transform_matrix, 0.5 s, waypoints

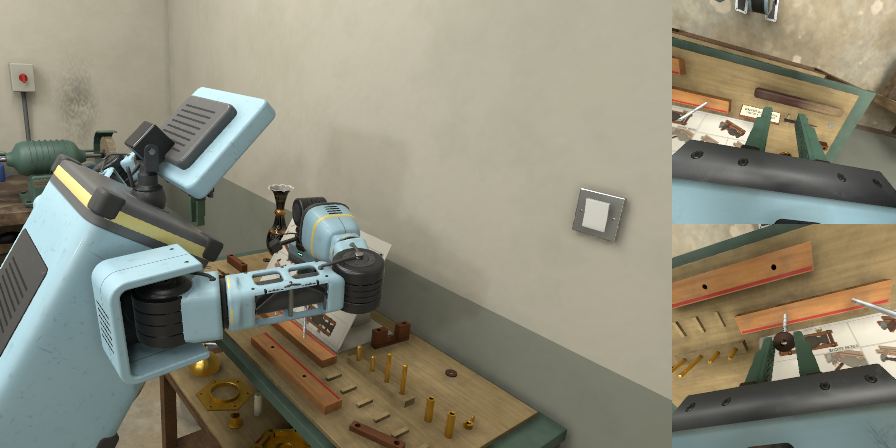R 486 -68 937, 0 -2 -100, 2 100 -2, 27. L 362 301 1038, 0 -1 -100, -1 100 -1, 32. Base. Camera -189 -1001 1487, 60 74 -30, 79 -61 7
right matrix: -1.000 0.020 -0.001 0.486 0.020 1.000 -0.018 -0.068 0.000 -0.018 -1.000 0.937; gripper: 0.027
left matrix: -1.000 -0.008 0.000 0.362 -0.008 1.000 -0.012 0.301 0.000 -0.012 -1.000 1.038; gripper: 0.032
base: 0.000 0.000 0.000

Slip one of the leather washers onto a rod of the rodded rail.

right matrix: -1.000 0.021 0.001 0.486 0.021 1.000 -0.018 -0.068 -0.001 -0.018 -1.000 0.904; gripper: 0.024
left matrix: -1.000 -0.008 0.001 0.362 -0.008 1.000 -0.012 0.301 0.000 -0.012 -1.000 1.038
